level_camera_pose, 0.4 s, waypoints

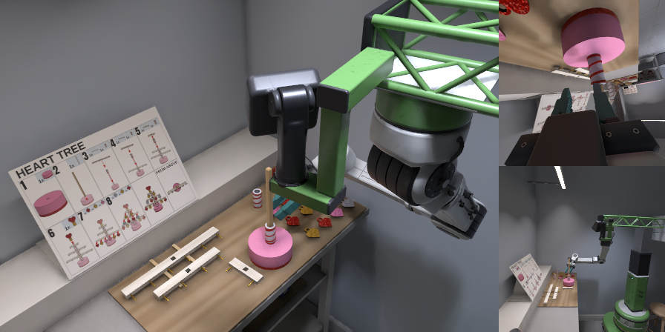R 40 825 948, -76 59 -27, 33 0 -94, 39. Base. Camera 962, -3 58 81, 100 4 0
R510706487424559473533500406039 B500500500

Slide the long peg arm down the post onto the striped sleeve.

R473718489437564456558501418039
